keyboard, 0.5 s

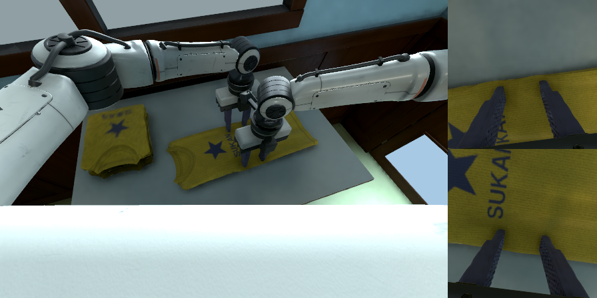R 94 480 237, 0 100 0, 94 0 34, 52. L 45 480 374, 1 100 0, 94 -1 34, 50. Base. Head 0 60. Camera 1257, 0 87 50, 100 0 0

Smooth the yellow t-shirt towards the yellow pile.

R> f2 x2 L> w1 x2
